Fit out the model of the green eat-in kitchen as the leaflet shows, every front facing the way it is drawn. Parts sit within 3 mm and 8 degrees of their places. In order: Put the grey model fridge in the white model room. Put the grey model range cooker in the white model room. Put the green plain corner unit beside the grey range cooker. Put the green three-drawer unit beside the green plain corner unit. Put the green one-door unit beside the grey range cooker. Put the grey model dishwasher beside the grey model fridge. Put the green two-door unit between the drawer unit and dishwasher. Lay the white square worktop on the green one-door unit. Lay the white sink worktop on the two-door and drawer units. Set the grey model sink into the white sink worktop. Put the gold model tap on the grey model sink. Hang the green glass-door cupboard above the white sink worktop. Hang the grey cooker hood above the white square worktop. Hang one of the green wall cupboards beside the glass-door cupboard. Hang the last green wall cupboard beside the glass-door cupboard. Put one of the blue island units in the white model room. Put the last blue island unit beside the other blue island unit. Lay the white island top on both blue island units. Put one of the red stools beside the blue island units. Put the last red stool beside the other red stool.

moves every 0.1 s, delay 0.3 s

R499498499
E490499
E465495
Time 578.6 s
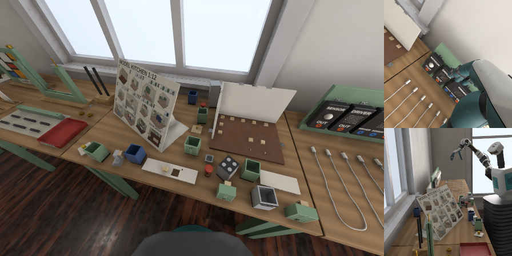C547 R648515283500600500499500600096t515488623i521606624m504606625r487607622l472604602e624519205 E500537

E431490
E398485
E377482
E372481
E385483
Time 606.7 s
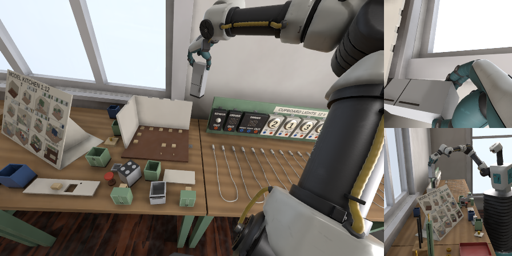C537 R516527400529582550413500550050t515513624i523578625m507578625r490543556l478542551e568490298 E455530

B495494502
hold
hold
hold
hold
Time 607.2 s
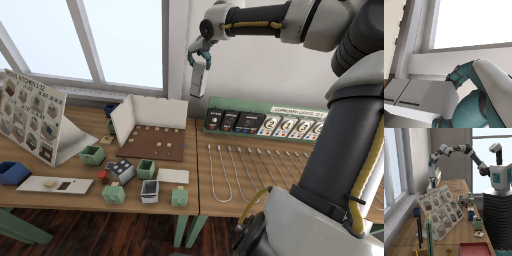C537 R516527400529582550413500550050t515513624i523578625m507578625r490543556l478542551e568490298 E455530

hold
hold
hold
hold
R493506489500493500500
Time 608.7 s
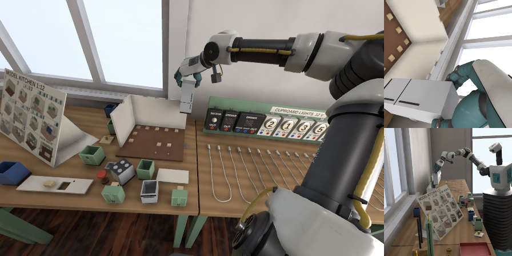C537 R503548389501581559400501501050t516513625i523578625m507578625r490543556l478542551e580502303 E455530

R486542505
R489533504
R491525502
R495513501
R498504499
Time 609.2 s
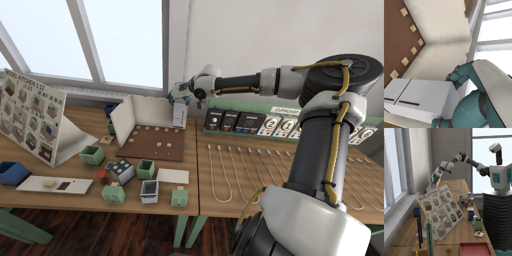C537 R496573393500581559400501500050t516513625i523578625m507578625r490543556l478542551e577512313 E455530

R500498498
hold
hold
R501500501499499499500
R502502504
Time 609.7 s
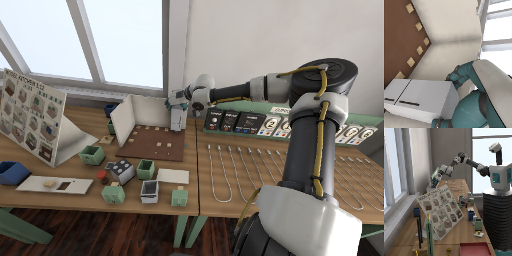C537 R493581394500581559400500500050t516513625i523578625m507578625r490543556l478542551e575514316 E455530

R502503504
R501504500
R501504498
R500504497
R500504497
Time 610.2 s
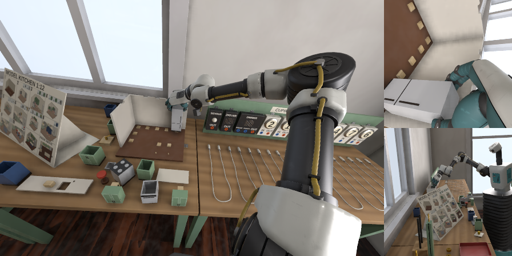C537 R494582396500582558400501499050t516513625i523578625m507578625r490543556l478542551e572512316 E455530

R500504497500500500500
R500502497
hold
hold
hold
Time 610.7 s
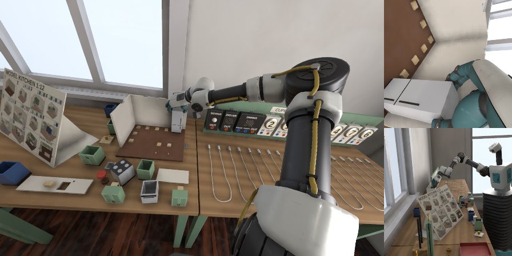C537 R494585396500582558400501499050t516513625i523578625m507578625r490543556l478542551e572514317 E455530

hold
R500499498
hold
R500500498
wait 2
Rt500521497i500490499m499490498
Rt500507500i500497500m500496500
Rt500499500i500501500m500501500
Rt500497500i500503500m501503500
Rt501496500i500505500m500505500
Rt501493500i500508500m500508500r500498504l500499504
Rt500496500i500506500l500499503
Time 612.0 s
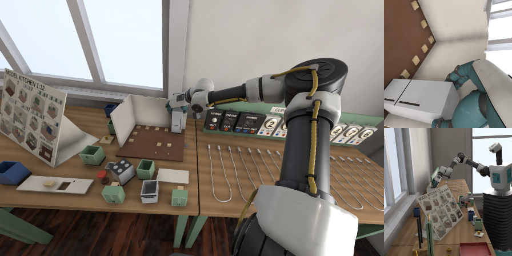C537 R494585396500582558400501499053t515511625i523579625m506579626r490543556l478542551e572514318 E455530

Rm500503500r500498506l501498506
R499497497t500501500l500499503
R499492498r500500504l500500503
R500486498r500500502l500500502
R502480497r500500502l501499502
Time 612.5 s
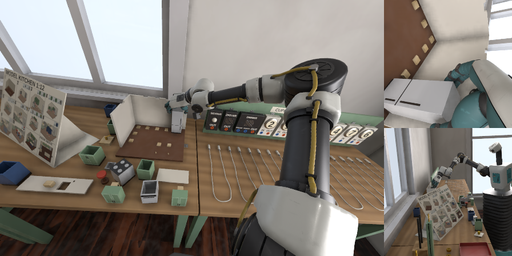C537 R494586396500582558400501499067t515505625i523587625m507587625r490541560l478540555e572515318 E455530

R504476494r500500502l501500501
R505470491l501500501
R503465486
R494462475
R485464466
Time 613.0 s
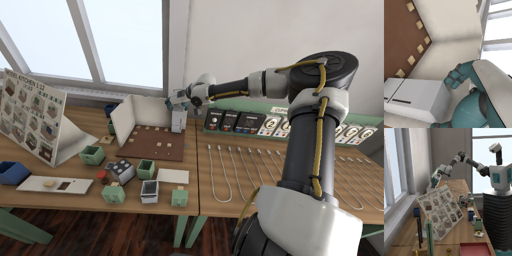C537 R495579395500582558400501499066t515506625i523587625m507587625r490541565l479539559e572511315 E455530

R487475468498497500500
R494487475495494500500
R502498483493492500500
R506502486492491499500
R512507486490489498500
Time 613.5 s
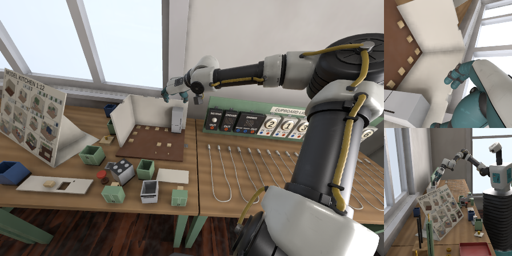C537 R492564385500582557400501498066t515506625i523588625m507587625r490541566l479539559e575503308 E455530

R518510484488486498500
R529518483485481497500
R540524482482477496500
R547530483481476494500
R549532484482477492500
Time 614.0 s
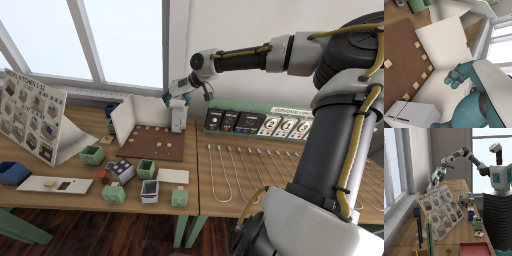C537 R495566378493589544402502481066t515506625i523588625m507587625r490541566l479539559e572499305 E455530

R548531485484479490500
R546529484486480490500
R540523484488483490500
R533517484490486492500
R520509489494492494500
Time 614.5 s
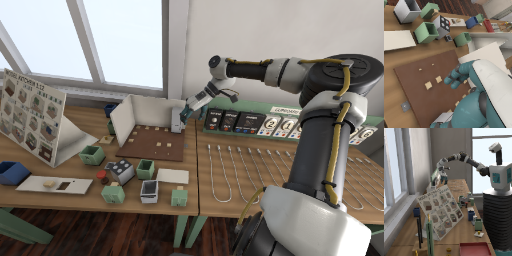C537 R516581369491599514416500446066t515506625i523588625m507587625r490541566l479539559e577512313 E455530

hold
R502500497500499498500
R501499498
hold
hold
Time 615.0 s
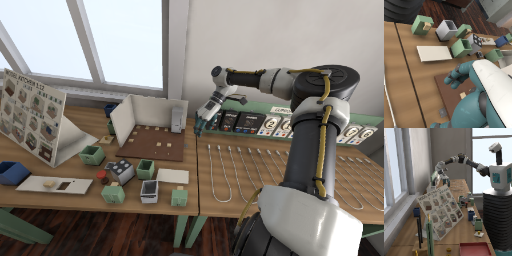C537 R529588364499600500428499431066t515506625i523588625m507587625r490541566l479539559e577516316 E455530

hold
hold
R500497498
hold
hold
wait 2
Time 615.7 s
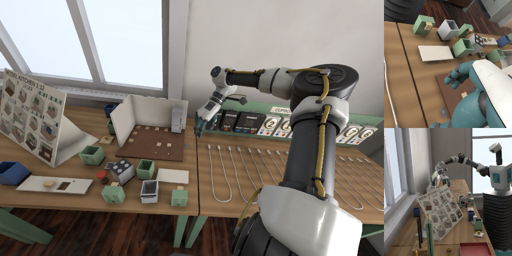C537 R529589364500600500428500430066t515506625i523588625m507587625r490541566l479539559e577516316 E455530

B502505500
B506513500
B511524501
B515533502
B518542502
B522549502
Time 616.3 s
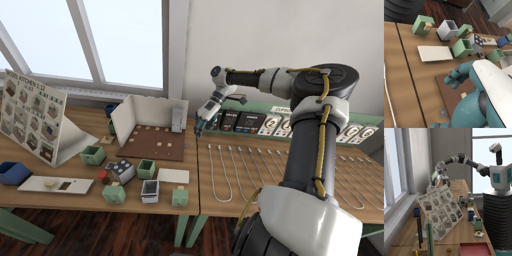C538 R529589364500600500428500430066t515506625i523588625m507587625r490541566l479539559e575516315 E455530

R501499499 B525556502
B526560502
B528563502
B529564503
B529565503
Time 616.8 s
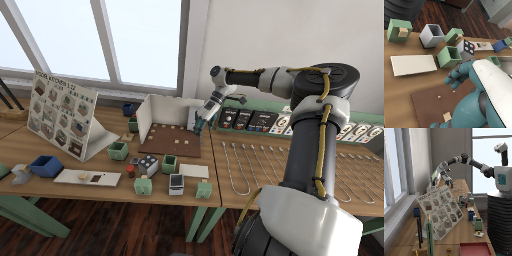C537 R529588364500600500428500430066t515506625i523588625m507587625r490541566l479539559e576516316 E455530

B528564502
B527561502
B524556502
B522550502
B519543502
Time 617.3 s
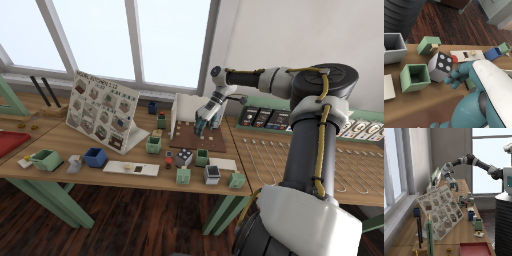C537 R529589364501600500428500430066t515506625i523588625m507587625r490541566l479539559e577516316 E455530

B515534502
B511525501
B507516500
hold
hold
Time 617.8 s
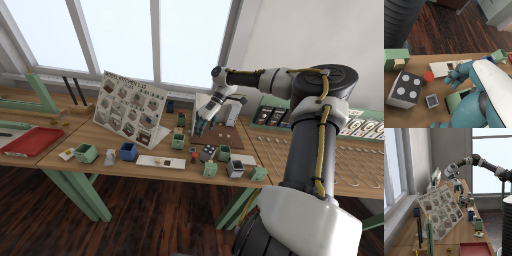C537 R530588365501600500428500430066t515506625i523588625m507587625r490541566l479539559e578516317 E455530

hold
hold
hold
hold
hold
